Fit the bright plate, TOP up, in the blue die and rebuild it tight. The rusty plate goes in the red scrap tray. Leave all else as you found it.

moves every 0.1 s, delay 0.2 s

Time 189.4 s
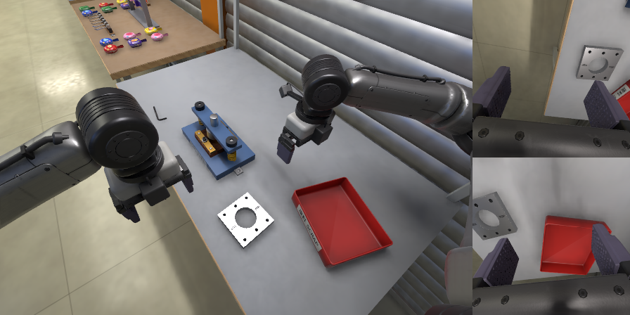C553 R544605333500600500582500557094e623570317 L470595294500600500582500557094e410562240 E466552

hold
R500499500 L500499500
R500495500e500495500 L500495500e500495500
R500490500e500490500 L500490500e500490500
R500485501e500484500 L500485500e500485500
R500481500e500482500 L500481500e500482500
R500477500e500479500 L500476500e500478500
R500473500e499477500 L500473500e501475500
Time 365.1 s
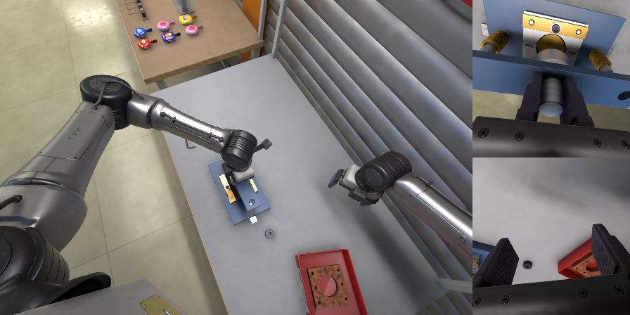C566 R592665291500600500584500446094e620593219 L507666305500600500542500409025e430604327 E533566

hold
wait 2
L500494502
hold
hold
L501494502
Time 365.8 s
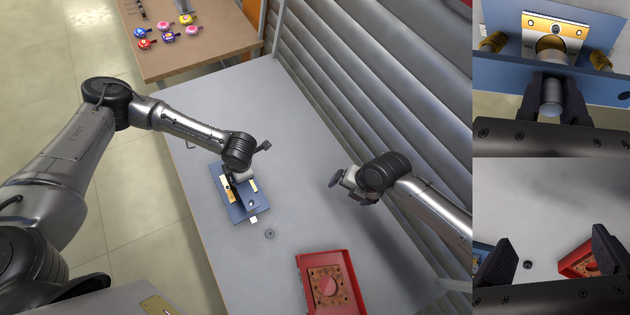C566 R592665291500600500584500446094e620593219 L507667305500600500542500409025e430605327 E533566

hold
hold
L500495501
L500496501
L500497501
L501498502
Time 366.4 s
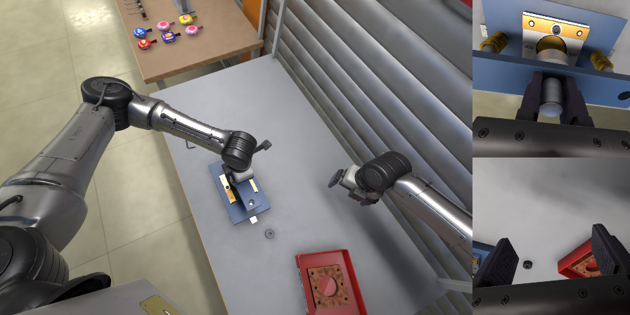C566 R592665291500600500584500446094e620593219 L507668305500600500542500409025e430605327 E533566

L501499501500501500500
L500500501
L500500501
L500500501
L501499501
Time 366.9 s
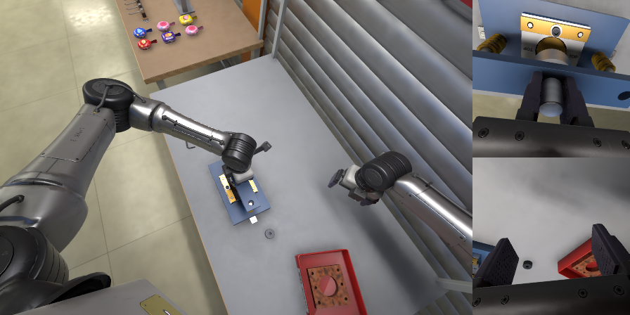C566 R592665291500600500584500446094e620593219 L507670305500600500541500409025e430606327 E533566

L501499501
L500499502
L500500502
L500499501
L501499501
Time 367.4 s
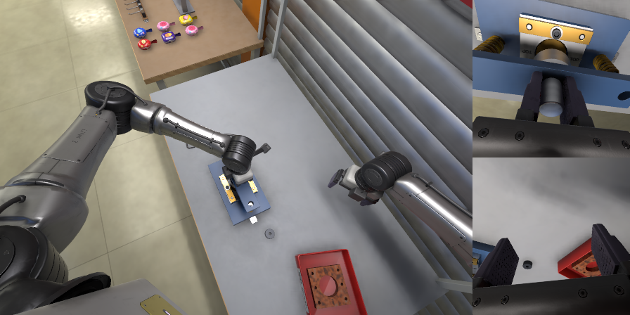C566 R592665291500600500584500446094e620593219 L507673305500600500541500409025e430607326 E533566

L501499501
L500500501
L500500501
L501500501
L501499501e502499500
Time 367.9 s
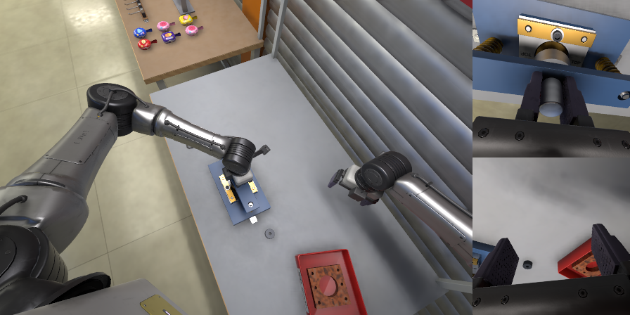C566 R592665291500600500584500446094e620593219 L507675305500600500542500409025e431608326 E533566

L500499501e502499500
L500499501e501500500
L500500501e501501500
Le501500500
L500499501
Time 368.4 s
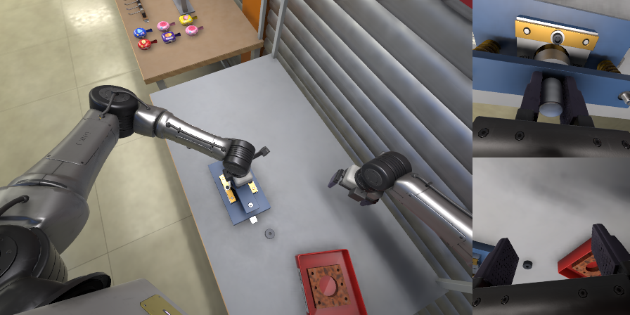C566 R592665291500600500584500446094e620593219 L507678305500600500542500409025e431609325 E533566

L500494501
hold
L501494501
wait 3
R500500501 L500500501500500500515
hold
hold
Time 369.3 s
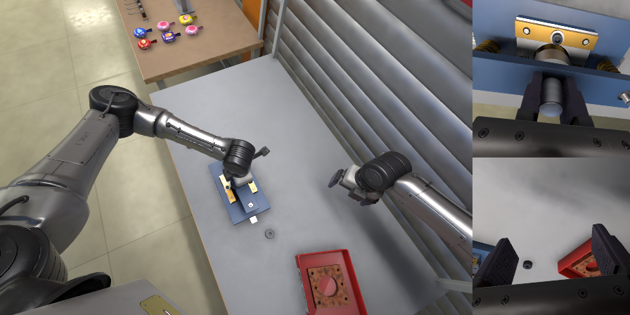C566 R592665291500600500584500446094e620593219 L507678305500600500542500409025e431609325 E533566

hold
hold
L499501500
hold
hold
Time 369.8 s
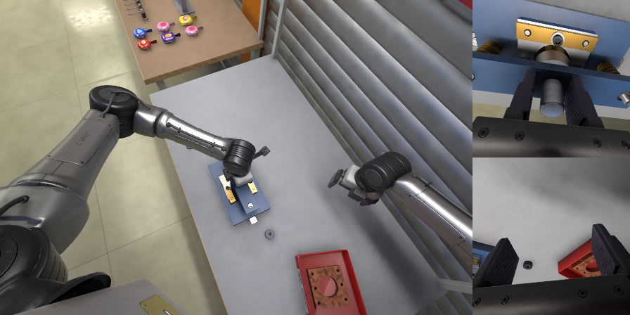C566 R592665292500600500584500446094e620593219 L507678305500600500542500409040e431610325 E533566

hold
hold
L499500499
L499500498
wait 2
L500500500
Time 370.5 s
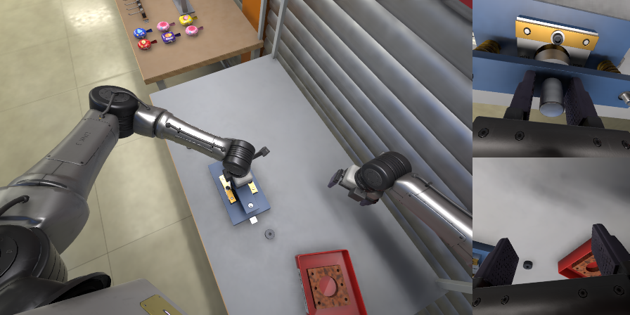C566 R592665292500600500584500446094e620593219 L507678305500600500542500409040e431610325 E533566

hold
L500496500
L500488500
L500477500
L500468501
L499469505500495500500
L498478514500487500500
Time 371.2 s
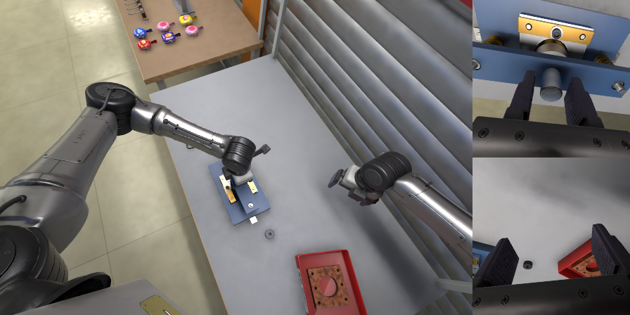C566 R592665292500600500584500446094e620593219 L507671305500600500541500409040e430608326 E533566

L497492525500476500505
L496506536500466500500e490499499
L495515544500457500500
L494520552501450500500
L493522555501446500500
